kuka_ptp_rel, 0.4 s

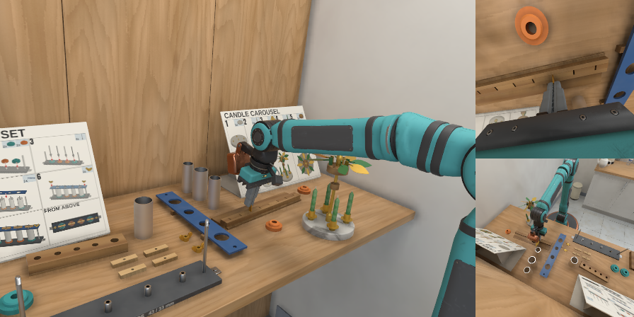R joints 11 -5 109 1 63 -6, 636 -111 49, 22 -2 -97, 11 99 0, 1. Camera 56 700 517, 59 -74 -32, -77 -64 8

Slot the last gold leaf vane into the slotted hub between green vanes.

PTP_REL {A1 0.04, A2 -0.48, A3 -3.05, A4 -0.02, A5 3.52, A6 0.06}
GRIP(0.0)
